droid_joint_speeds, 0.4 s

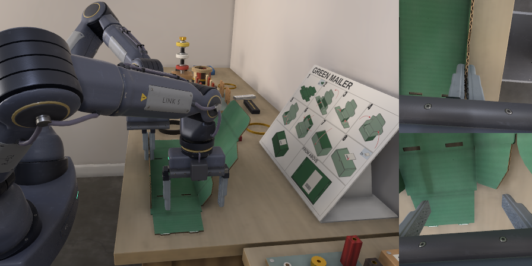R joints 23 37 48 96 -48 74 -49, 472 -176 36, 0 -1 -100, 100 0 0, 105. L joints 21 35 58 113 -41 57 -32, 380 43 42, 1 -26 -96, -100 0 -1, 3. Torso joints 393. Base. Camera 372 -760 445, 16 91 -39, 99 -16 4

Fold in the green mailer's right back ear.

[-0.16, 0.07, -0.02, -0.04, 0.01, 0.02, 0.13, 0.36, 0.00, 0.00, 0.00, 0.00, 0.00, 0.00, 0.00, 1.00, 0.000, 0.000, 0.000, 0.000]
